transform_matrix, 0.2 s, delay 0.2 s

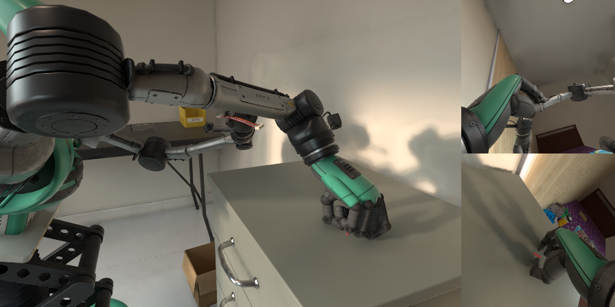R 635 -418 -4, -2 0 -100, 44 -90 -1, 8, tips 17 30 107, 18 62 108, 6 44 74, -10 40 66, -21 39 60. L 510 -173 167, -50 -87 -5, -9 11 -99, 0, tips 15 -40 124, 24 -52 126, 6 -55 125, -9 -41 61, -21 -40 55. Camera 327 -725 263, 30 91 -30, 95 -32 -2
right matrix: 0.897 0.441 -0.016 0.635 0.441 -0.897 0.001 -0.418 -0.014 -0.008 -1.000 -0.004; gripper: 0.008; thumb: 0.017 0.030 0.107; index: 0.018 0.062 0.108; middle: 0.006 0.044 0.074; ring: -0.010 0.040 0.066; little: -0.021 0.039 0.060
left matrix: -0.863 -0.091 -0.497 0.510 0.487 0.109 -0.867 -0.173 0.133 -0.990 -0.050 0.167; gripper: 0.000; thumb: 0.015 -0.040 0.124; index: 0.024 -0.052 0.126; middle: 0.006 -0.055 0.125; ring: -0.009 -0.041 0.061; little: -0.021 -0.040 0.055

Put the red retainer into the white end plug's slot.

right matrix: 0.897 0.442 -0.018 0.635 0.442 -0.897 0.001 -0.418 -0.015 -0.009 -1.000 -0.005; gripper: 0.000; thumb: 0.019 0.036 0.104; index: 0.019 0.055 0.105; middle: 0.006 0.044 0.071; ring: -0.010 0.040 0.063; little: -0.020 0.039 0.057
left matrix: -0.863 -0.092 -0.497 0.510 0.487 0.109 -0.867 -0.173 0.134 -0.990 -0.050 0.167; thumb: 0.015 -0.044 0.123; index: 0.023 -0.049 0.125; middle: 0.006 -0.053 0.124; ring: -0.010 -0.040 0.062
